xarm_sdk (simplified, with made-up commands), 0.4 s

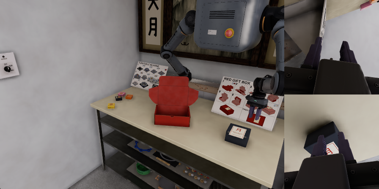R 95 -200 945, -11 -4 -99, -10 -99 5, 27. L 228 630 926, -37 84 -39, -85 -15 50, 40. Base. Camera -1075 -524 1533, 60 70 -39, 76 -65 -2
right.set_servo_cartesian([95.1, -200.2, 945.0, 177.1, 6.1, -6.1])
right.set_gripper_position(245)
left.set_servo_cartesian([227.7, 629.9, 925.7, 128.4, 50.5, -124.6])
left.set_gripper_position(364)
base.move(0.0, 0.0, 0.0)

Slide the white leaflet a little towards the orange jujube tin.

right.set_servo_cartesian([95.2, -200.4, 944.8, 177.1, 6.1, -6.1])
left.set_servo_cartesian([231.1, 671.9, 886.8, 128.1, 50.5, -125.6])
left.set_gripper_position(319)
base.move(0.2, -0.1, 0.0)
